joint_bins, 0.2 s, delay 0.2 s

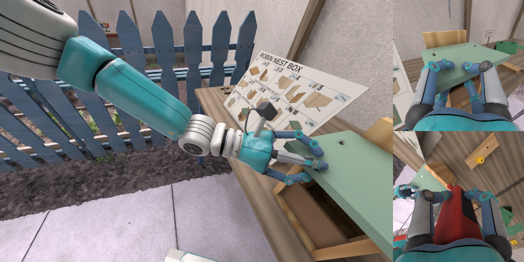R joints 84 100 -68 123 -69 92 16, 340 -390 1281, 1 0 -100, -89 -46 -1, 34, tips 0 -24 122, 22 0 122, 0 23 122, -25 0 122. L joints 65 15 -107 78 -127 -37 -32, 333 -155 1046, -11 -99 -1, -71 7 71, 17, tips 0 17 121, 19 0 122, 0 -13 123, -13 0 122. Torso joints 642. Base. Head 12 42. Camera 158 17 1243, 73 16 -67, 21 -98 0

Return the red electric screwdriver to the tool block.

128 128 128 127 128 128 127 39 128 128 128 128 128 128 128 128 128 128 128 128 128 128 128 127 128 127 129 4 128 128 128 128 128 128 128 128 128 128 128 128 128 127 128 128 77 124
